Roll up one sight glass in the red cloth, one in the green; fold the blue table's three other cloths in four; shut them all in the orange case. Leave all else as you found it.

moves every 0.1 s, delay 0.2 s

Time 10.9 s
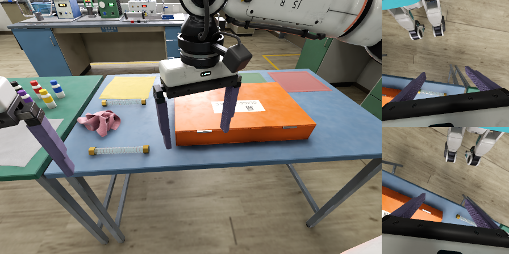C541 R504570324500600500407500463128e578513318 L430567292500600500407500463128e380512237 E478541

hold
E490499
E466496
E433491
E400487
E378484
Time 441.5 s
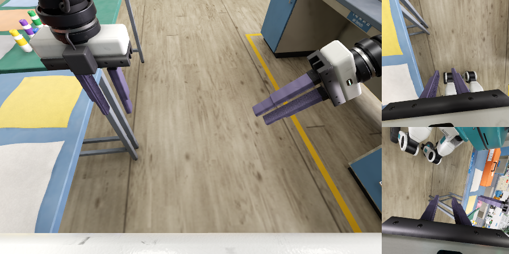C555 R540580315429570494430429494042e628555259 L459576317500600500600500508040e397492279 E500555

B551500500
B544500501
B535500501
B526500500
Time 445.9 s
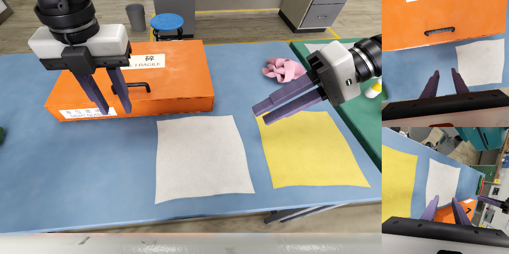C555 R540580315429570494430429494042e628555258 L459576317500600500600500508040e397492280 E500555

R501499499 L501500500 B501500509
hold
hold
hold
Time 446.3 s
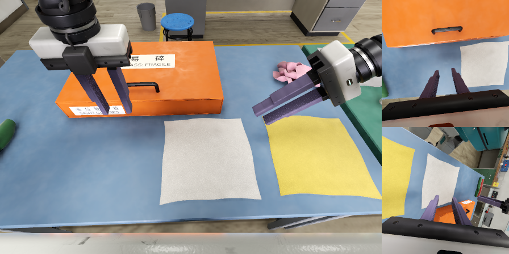C555 R541580315429570494430429494042e628555260 L459576317500600500600500508040e397492279 E500555

hold
B498500498
B488500488
B476501475
L501498498 B469501468
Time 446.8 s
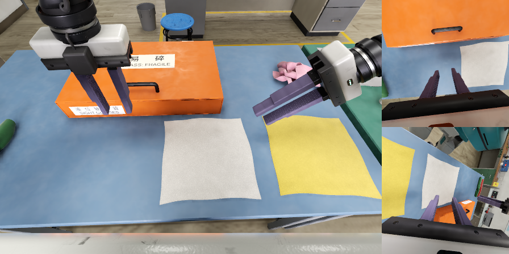C555 R541580315429570494430429494042e628554259 L459576317500600499600500508040e397492279 E500555

R501499498 B473500473
B486500486
R499501502
L499502502
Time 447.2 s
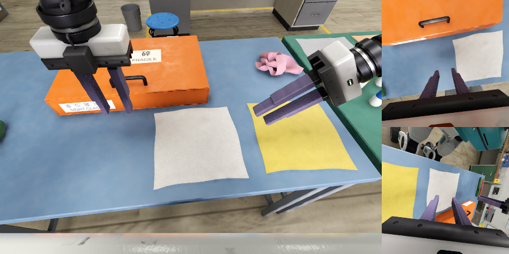C555 R541580315429570494430429494042e628554259 L459576317499600500600501508040e397492280 E500555

hold
hold
hold
hold
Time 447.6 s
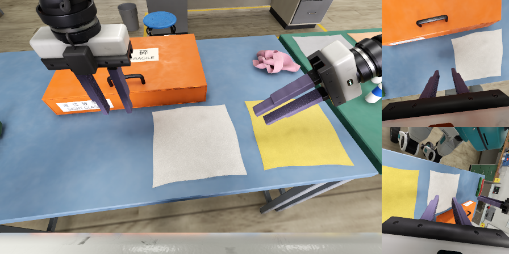C555 R540580315429570494430429494042e628554259 L459576317500600500600501508040e397492279 E500555

R500501500499502499500 L501501499500502500500
R499502499499504498500 L502502498500504500500
R499503498498507497500 L503504496500507500500
R498504497496510496500 L504505494500510500497
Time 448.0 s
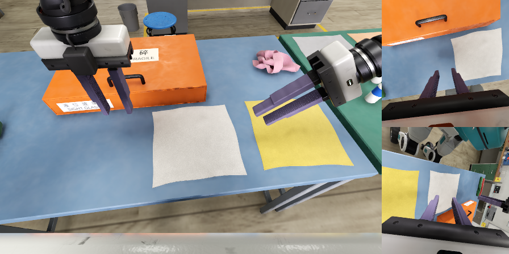C555 R540580315430571495429430496042e628554259 L459576317500600500600500506040e397492279 E500555

R498506497495512495500 L505506492500514500500
R498506496494514494497 L505507491500516499500
R498507496494515493500 L506508491501516499500
R497507496494515493500 L506508491501516499500
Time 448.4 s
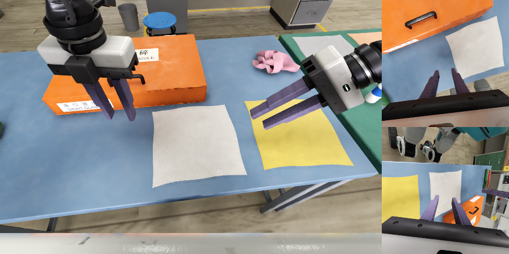C555 R540582314434575501425435512042e629553258 L461579314499600500599501489037e397493280 E500555

R498507496494515493500 L506508491500516500500
R498507495494515493496 L506507491500516500500
R498506495494515493500 L507508491500516500500
R498506495494515493500 L506508491500515499497
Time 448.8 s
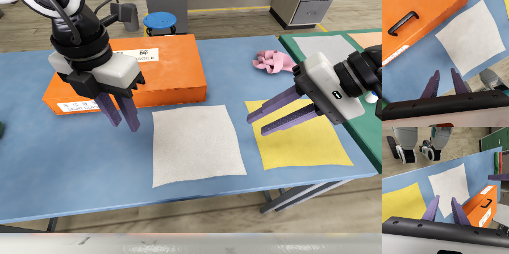C555 R538586312445583509424446538037e629551258 L464583310500600501593500462037e397496282 E500555

R498507495494515494500 L506508491500516499500e502501502
R498507495493515494500 L506507491500516499500
R499506495493515493500 L506507491500516500500
R498506495494515493497 L506508491500516500496
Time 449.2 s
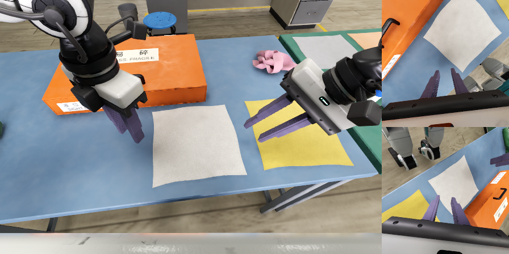C555 R538588310455588512430457556037e628551261 L466586306501600501583499444037e397497283 E500555

R498507494494515493500 L506508491500516499500
R499507494494515493496 L506508491501516499500
R499506494494515493500 L506508491501516500500
R498506494494515493500 L507507491500516500500
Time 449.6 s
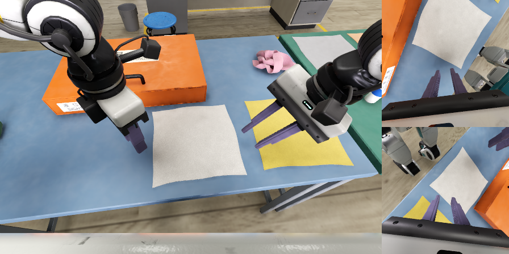C555 R537591308467594512441470575036e624553268 L469589302502600501567499425033e398498284 E500555

R498506494494515493500 L507507491500516499500
R498506494494515493500 L506508491500515499500
R498506493494515493500 L506508491500515500497
R498506493494515493497e487495515 L506508491500516500500e506501504
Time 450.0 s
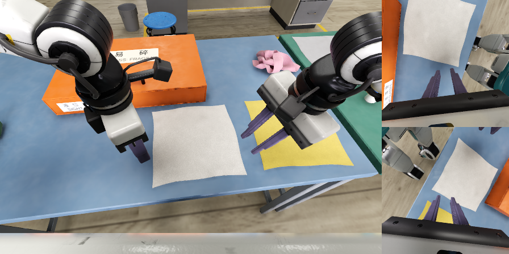C555 R536594305481598509459484590033e616554278 L472593298503600501544500410033e400501287 E500555

R498506493494514494500e490488514 L506508491500516499500
R498507493494514494500e491487513 L506509492500515499500
R497510493495512495500e491491511 L506512492500512500500
R497514494497508496500e493498507 L506515493500509500500
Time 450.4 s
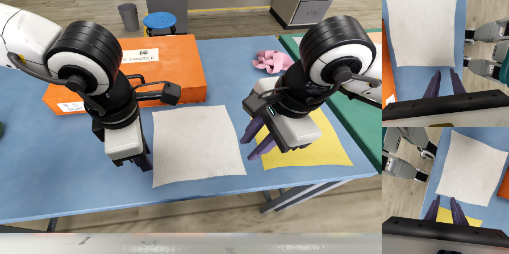C555 R535596302491600504476494597032e612552283 L475596294503600501524500403030e402502289 E500555

R496517494498505498500 L506518494500505500500
R495520494 L506520495
R495521495 L505520496500501500500
R495519496 L504519497
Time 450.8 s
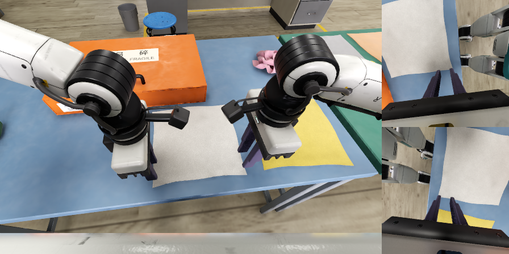C555 R534603299497600500488500599030e608551286 L477603291503600500513500401030e406505292 E500555

R496515497 L503516498
R498512498 L503512499
R499509499 L501508500
R500506500 L500506500
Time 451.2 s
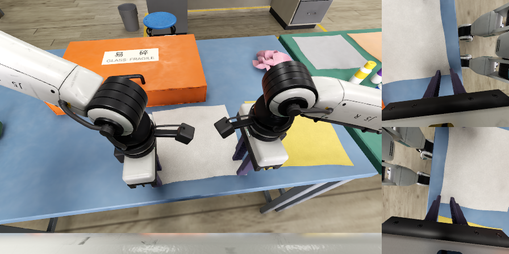C555 R532611298497600500487500599030e607555285 L479611290503600500512500401030e410509296 E500555

R500503500
R500502500 L500502500
hold
hold
